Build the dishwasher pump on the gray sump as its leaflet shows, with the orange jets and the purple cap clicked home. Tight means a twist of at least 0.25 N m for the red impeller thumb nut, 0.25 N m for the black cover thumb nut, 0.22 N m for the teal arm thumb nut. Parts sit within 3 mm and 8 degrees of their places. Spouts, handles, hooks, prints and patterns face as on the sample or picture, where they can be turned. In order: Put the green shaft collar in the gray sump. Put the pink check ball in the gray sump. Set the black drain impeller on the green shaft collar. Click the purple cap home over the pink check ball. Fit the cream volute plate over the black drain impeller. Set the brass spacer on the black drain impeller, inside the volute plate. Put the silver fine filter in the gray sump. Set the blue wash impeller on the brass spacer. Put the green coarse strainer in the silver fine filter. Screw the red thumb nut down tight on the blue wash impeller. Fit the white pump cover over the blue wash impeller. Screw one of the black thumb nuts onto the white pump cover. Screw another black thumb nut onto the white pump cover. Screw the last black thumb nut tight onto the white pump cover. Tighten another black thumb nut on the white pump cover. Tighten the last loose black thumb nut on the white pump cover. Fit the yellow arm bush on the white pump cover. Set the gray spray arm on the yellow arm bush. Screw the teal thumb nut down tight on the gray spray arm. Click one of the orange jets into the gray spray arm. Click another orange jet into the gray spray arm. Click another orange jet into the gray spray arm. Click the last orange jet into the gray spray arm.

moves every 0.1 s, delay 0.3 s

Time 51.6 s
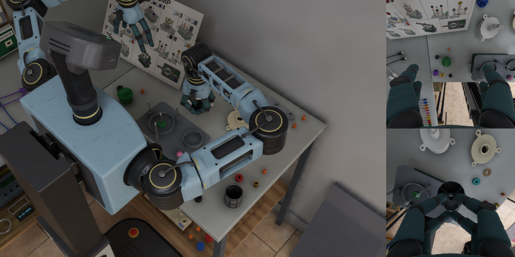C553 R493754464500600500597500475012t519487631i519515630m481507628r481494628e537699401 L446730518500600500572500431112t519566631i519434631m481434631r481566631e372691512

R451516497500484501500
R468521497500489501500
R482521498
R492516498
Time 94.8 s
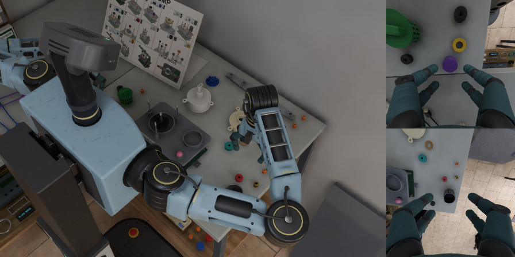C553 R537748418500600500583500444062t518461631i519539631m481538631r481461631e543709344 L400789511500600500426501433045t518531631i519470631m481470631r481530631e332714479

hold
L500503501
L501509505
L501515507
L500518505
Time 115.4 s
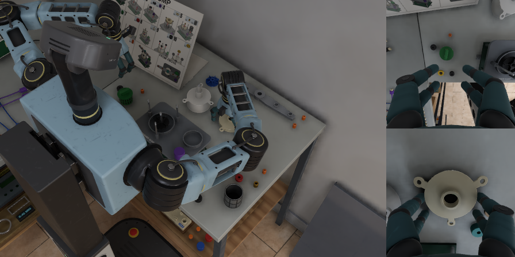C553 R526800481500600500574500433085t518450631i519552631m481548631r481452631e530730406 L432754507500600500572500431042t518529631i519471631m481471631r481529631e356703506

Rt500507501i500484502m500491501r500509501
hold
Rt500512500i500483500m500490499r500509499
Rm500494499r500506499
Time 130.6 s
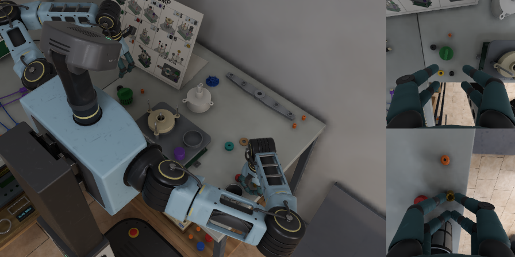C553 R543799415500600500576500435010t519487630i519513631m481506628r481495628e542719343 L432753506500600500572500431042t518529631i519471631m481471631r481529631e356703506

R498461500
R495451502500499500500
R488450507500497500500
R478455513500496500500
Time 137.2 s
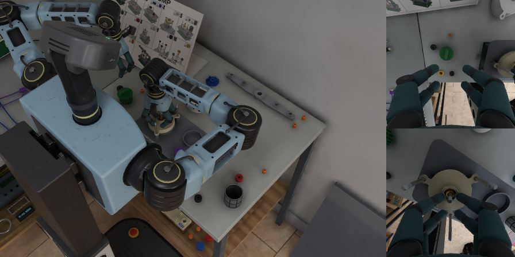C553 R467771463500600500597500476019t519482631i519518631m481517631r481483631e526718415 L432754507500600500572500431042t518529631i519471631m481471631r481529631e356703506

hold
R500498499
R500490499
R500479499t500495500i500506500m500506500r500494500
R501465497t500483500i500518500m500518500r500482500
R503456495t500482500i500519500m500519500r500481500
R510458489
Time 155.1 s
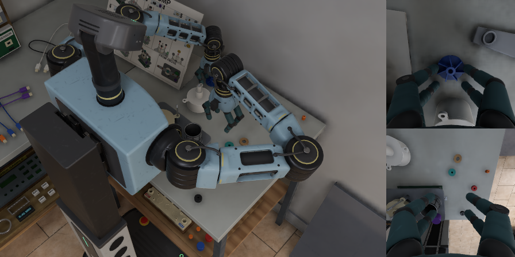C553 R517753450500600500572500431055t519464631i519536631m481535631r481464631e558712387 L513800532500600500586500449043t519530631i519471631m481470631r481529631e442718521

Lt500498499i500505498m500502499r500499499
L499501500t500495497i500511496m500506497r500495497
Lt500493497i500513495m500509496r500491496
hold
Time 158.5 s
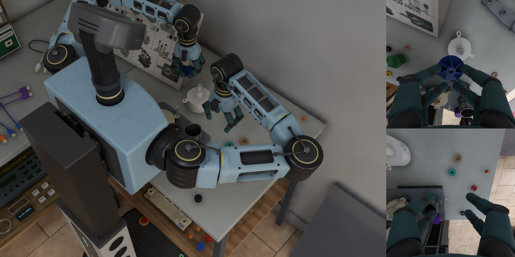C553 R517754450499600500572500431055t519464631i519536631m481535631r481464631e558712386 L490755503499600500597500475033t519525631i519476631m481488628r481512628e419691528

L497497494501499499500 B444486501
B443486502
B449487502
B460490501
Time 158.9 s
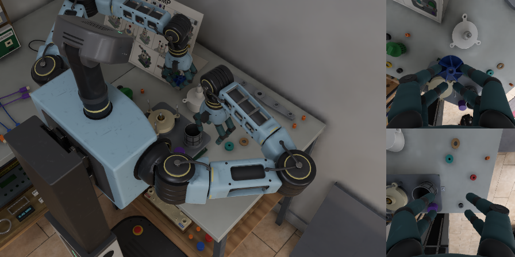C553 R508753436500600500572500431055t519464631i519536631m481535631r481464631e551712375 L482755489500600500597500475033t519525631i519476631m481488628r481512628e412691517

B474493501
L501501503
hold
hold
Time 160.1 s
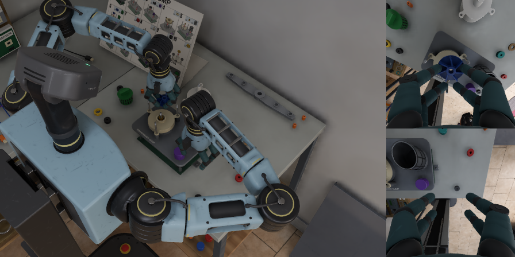C553 R498753417500600500573500431055t519464631i519536631m481535631r481464631e539712355 L471755470500600500597500477033t519525631i519476631m481488628r481512628e399692495

L498500498
L497503495501499500500
L495508492501498500500
L492513488502497500500
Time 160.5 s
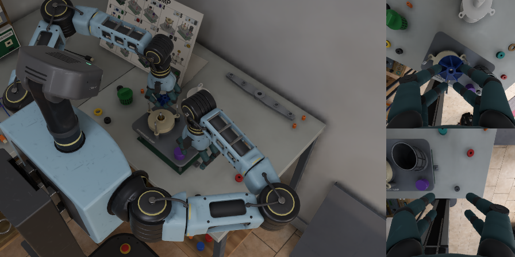C553 R498753417500600500573500431055t519464631i519536631m481535631r481464631e539712355 L471755470500600500597500477033t519525631i519476631m481488628r481512628e399692495

L490516486502496500500
L490515486
L492512488501497500500
L495508493
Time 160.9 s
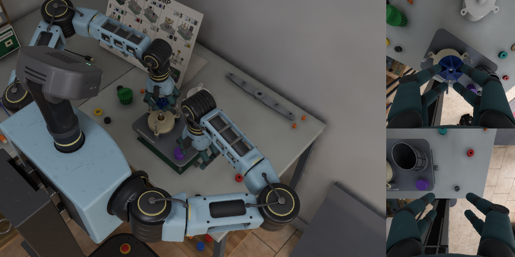C553 R498753418500600500573500431055t519464631i519536631m481535631r481464631e539712355 L469758467500600502598500480033t519525631i519476631m481488628r481512628e399692496

L497504496
hold
hold
hold
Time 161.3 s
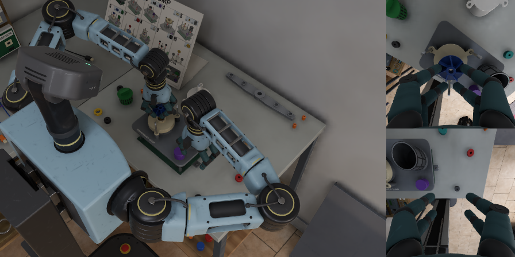C553 R498753417500600500573500431055t519464631i519536631m481535631r481464631e539712355 L467762465500600503598501482033t519525631i519476631m481488628r481512628e399693496

L499500499
L499501499500499500500
L499503499500498500500
L499505499
L499506499
L499506499
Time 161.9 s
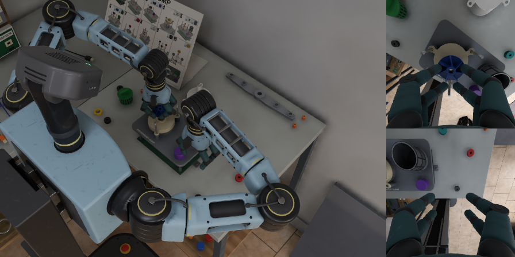C553 R498753417500600500573500431055t519464631i519536631m481535631r481464631e539712355 L467762464500600503599501483033t519525631i519476631m481488628r481512628e400693496

L499507499
L499507499
L499507499
L499507499
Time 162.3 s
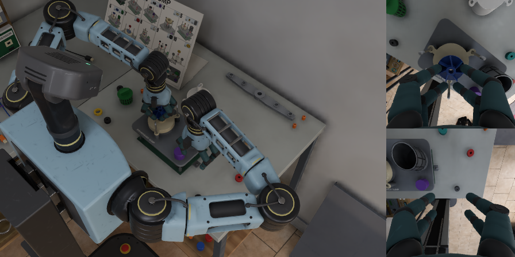C553 R498753417500600500573500431055t519464631i519536631m481535631r481464631e539712355 L467764464500600503599501484033t519525631i519476631m481488628r481512628e400694496

L499507499
L499508499
L499508499
L499508499
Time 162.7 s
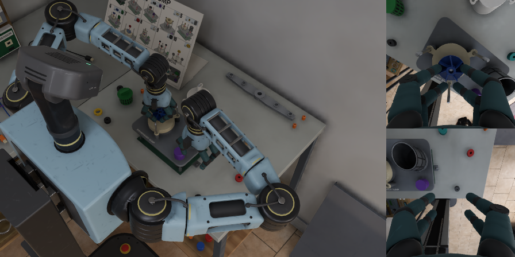C553 R498753417500600500573500431055t519464631i519536631m481535631r481464631e539712355 L467767464500600503599501484033t519525631i519476631m481488628r481512628e400695496

L499506499t499493498i500511497m500499500r500502500
Lt499497499i500505499m500493502r500507502
Lt500502500i500498500m500486503r500514503
Lt500503501i500496501m500485503r500514503
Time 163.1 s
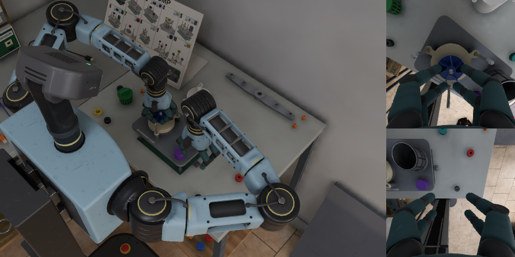C553 R498753418500600500573500431055t519464631i519536631m481535631r481464631e539712355 L467769464500600503599501484033t519525631i519476631m481488628r481512628e401696496

Lt500503501i500495501
hold
Lt500501500i500498500m500498500
hold
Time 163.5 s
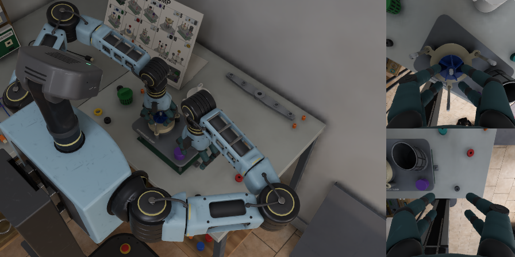C553 R498753417500600500573500431055t519464631i519536631m481535631r481464631e539712355 L467770464500600503599501484038t519528631i519473631m481474631r481526631e401697496

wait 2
R504494495 L499489499
R510490489 L499478500t500495500i500506500m500505500r500495500
R522491478 L498464501
R532497468 L495457502500502500500t500495500m500505500r500495500
R538503463 L488461510500506500500t500495500i500506500m500505500r500495500
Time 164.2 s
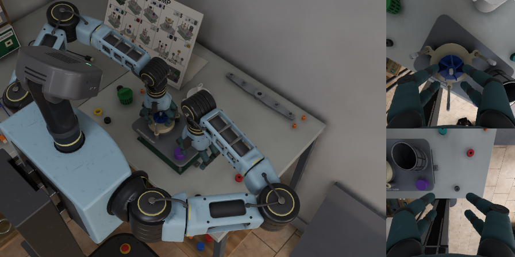C553 R498753417499600500573500431055t519464631i519536631m481535631r481464631e540711353 L467768464500600503599501484040t519528631i519472631m481472631r481528631e400696496

R538505462500500499500 L480471520500511500500t500495500m500505500r500496500e470491502
R531505469 L469485533500517500500t500497499i500505499m500504499r500495499e457498503
R523504477 L459496544499522500500t500498500i500501500m500502500r500498500
R513502487 L454507549499526500500
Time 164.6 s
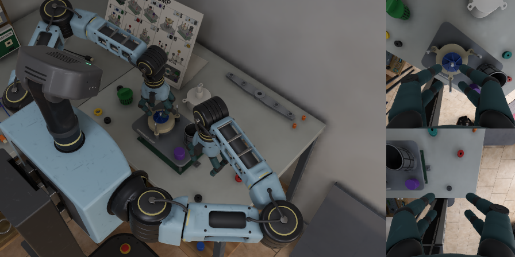C553 R508752408499600500573501431055t519464631i519536631m481535631r481464631e539711337 L465756466500600503598500481026t519521631i519479631m481478631r481521631e394692496

L452516551499527500500
R501500498 L454527548500526501500
L456536546500525501500
L458541544500524501500
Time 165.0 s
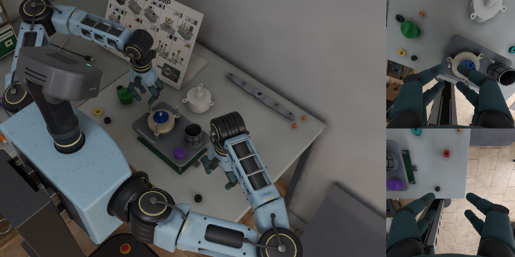C553 R516753400500600500573500431055t519464631i519536631m481535631r481464631e537710327 L454755479501600501591499458022t519519631i519481631m481481631r481519631e376695497

L459544543500523501500
L461542541501522501500
L465539537501520501500
L472531529501516501500
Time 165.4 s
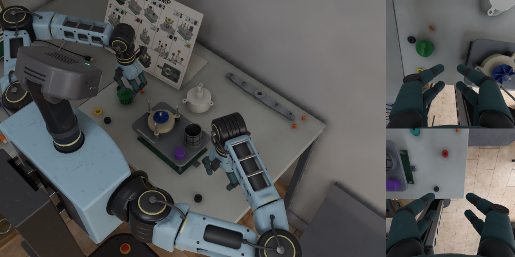C553 R516753400500600500573500431055t519464631i519536631m481535631r481464631e537710327 L440766495501600500576499435022t519519631i519481631m481481631r481519631e362702494

L479522521500512501500
L487513512
hold
L498502501501501500500
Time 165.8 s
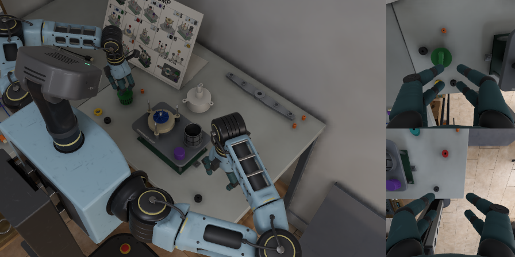C553 R516753400500600500573500431055t519464631i519536631m481535631r481464631e537710328 L430778506500600500561499421022t519519631i519481631m481481631r481519631e356706492

hold
L500499499
hold
hold
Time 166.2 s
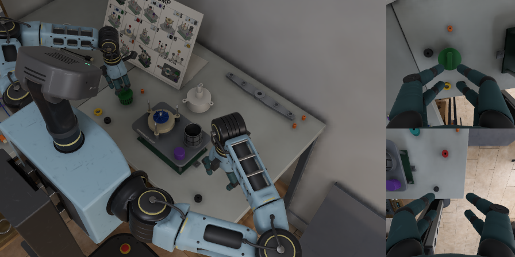C553 R516753400500600500573500431055t519464631i519536631m481535631r481464631e537710328 L428780508500600500557500418022t519519631i519481631m481481631r481519631e355707492

hold
L500499499
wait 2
L499507500
L498514500500499500500
L498519500e504501503
L498519500500498500500e505501503
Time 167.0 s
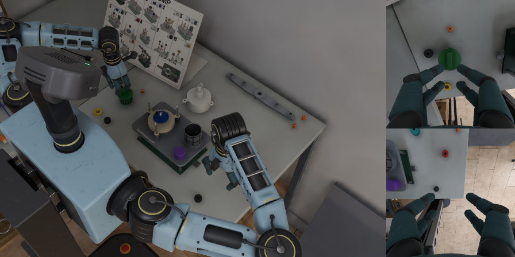C553 R516753400500600500573500431055t519464631i519536631m481535631r481464631e537710328 L428780508500600500557500418022t519519631i519481631m481481631r481519631e355707492

L499517499e505501503
L499515499e504501502
L500510499
hold
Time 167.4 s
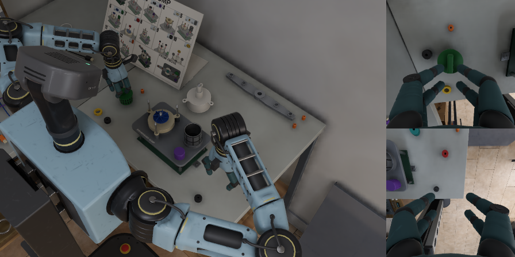C553 R516753400500600500573500431055t519464631i519536631m481535631r481464631e537710328 L427786509500600500558500419022t519519631i519481631m481481631r481519631e357707492

hold
Lt500495500i500505500m500505500r500495500
L499499499
Lt500495500i500505500
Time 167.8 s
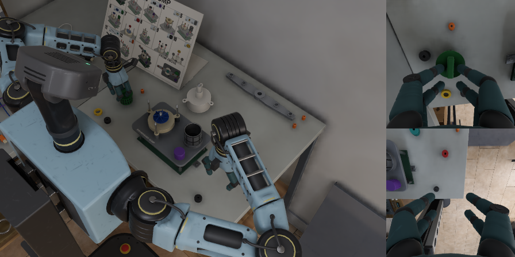C553 R516753400500600500573500431055t519464631i519536631m481535631r481464631e537710328 L428789509500600500559500419022t519519631i519481631m481481631r481519631e358707493

Lt500495500i500505500m500505500r500495500
Li500505500m500505500r500495500
Lt500497499i500504499m500503499r500497499
Lt500493496i500512494m500510495r500490495
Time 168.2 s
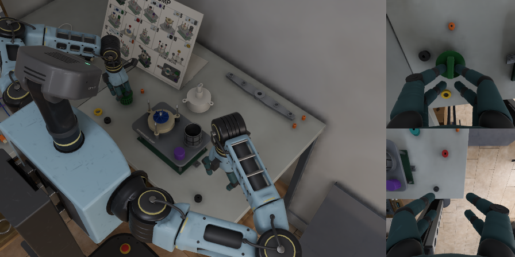C553 R516753400500600500573500431055t519464631i519536631m481535631r481464631e537710328 L427789509500600500559500419012t519513631i519486631m481485631r481514631e357707493

Lt500488494i500519490m500516492r500484492
Lt500488494i500519490
Lt500487494i500520490m500513493r500487493
hold
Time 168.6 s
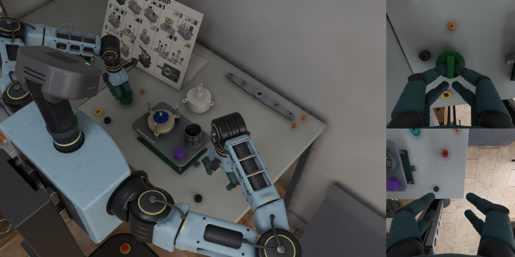C553 R516753400500600500573500431055t519464631i519536631m481535631r481464631e537710328 L427789509500600500559500419007t519511631i519488631m481493629r481507629e357707493

Li500521490m500513493r500487493
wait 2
L500490499
L501479498500501499500
L505465495500504499500
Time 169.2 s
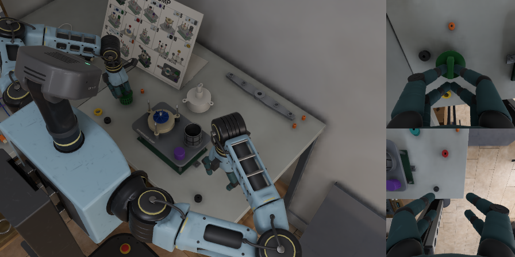C553 R516753400500600500573500431055t519464631i519536631m481535631r481464631e537710328 L427789509500600500559500419006t519511630i519488631m481494628r481505628e357707493

L511455490500507500500
L519448483500512500500
L526445477500516500500
L530444473500519500500
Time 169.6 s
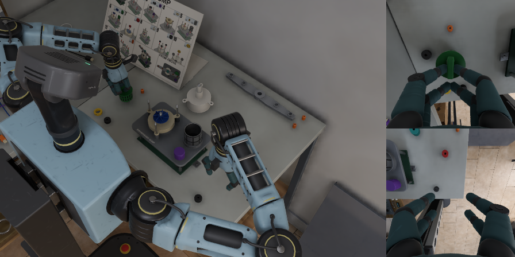C553 R516753400500600500573500431055t519464631i519536631m481535631r481464631e537710328 L429781508501600500556500417006t519511630i519488631m481494628r481505628e356706492

L531444472500520500500e526478508
L532443472500520500500e529477508
L532444472500520501500e531474507
L532448472499520500500
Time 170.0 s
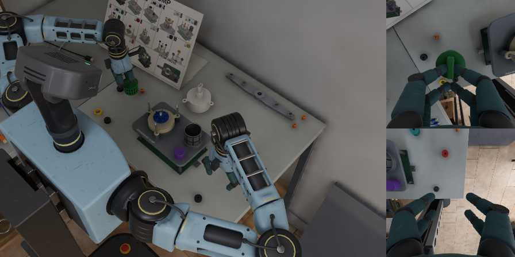C553 R516753400500600500573500431055t519464631i519536631m481535631r481464631e537710328 L437763500501600500540500408006t519511630i519488631m481494628r481505628e361701494

L532456471499521500500
L536469468499523500500
L541481464500526500500
L547491459500529500500
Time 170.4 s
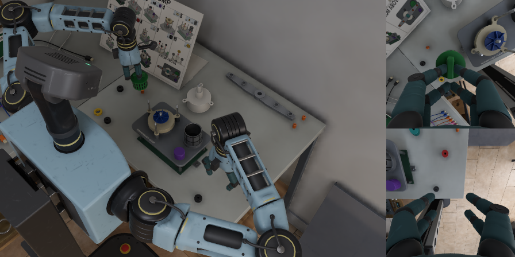C553 R516753400500600500573500431055t519464631i519536631m481535631r481464631e537710328 L446748493500600500522500402006t519511630i519488631m481494628r481505628e368695495

L550496456500531500500
L552499454500533500500e562491494
L553501454499533499500e562494490
L552506455499533499500e561497486
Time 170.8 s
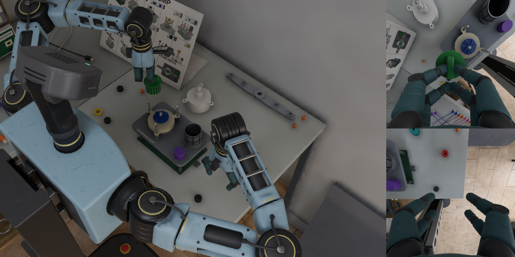C553 R516753400500600500573500431055t519464631i519536631m481535631r481464631e537710328 L460742482500600500493500400006t519511630i519488631m481494628r481505628e382690496

L550512456499532499500
L546519460500529499500
L540523465500526499500
L531522473500520498500
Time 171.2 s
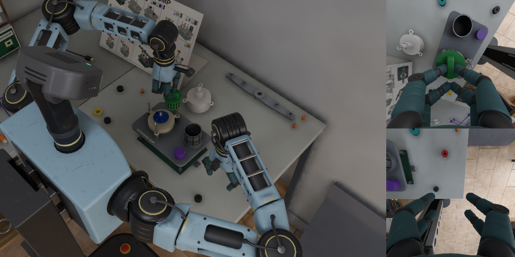C553 R516753400500600500573500431055t519464631i519536631m481535631r481464631e537710328 L478743466499600500454499411006t519511630i519488631m481494628r481505628e407688492

L521518481500514498500
L512511489500508498500
L504506495500504499500
hold
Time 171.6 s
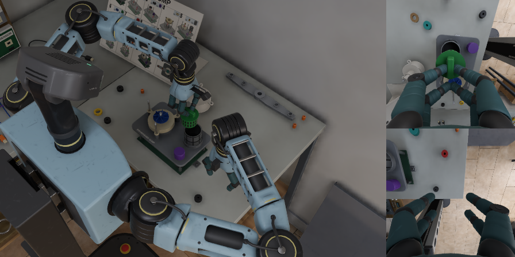C553 R516753400500600500573500431055t519464631i519536631m481535631r481464631e537710328 L489749456499600500435499424006t519511630i519488631m481494628r481505628e418690488

L499500500
hold
hold
L498501500
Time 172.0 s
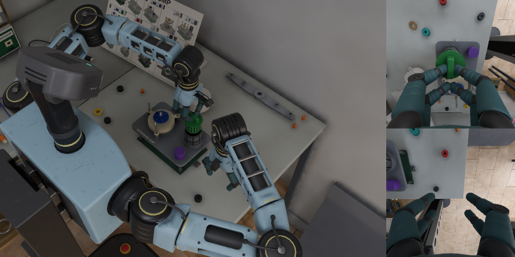C553 R516753400500600500573500431055t519464631i519536631m481535631r481464631e537710328 L491751454500600500431500427006t519511630i519488631m481494628r481505628e422692486

L498503500
L498505500501501501500
L498506500
L498506500502501502500
L498507500
L498507501
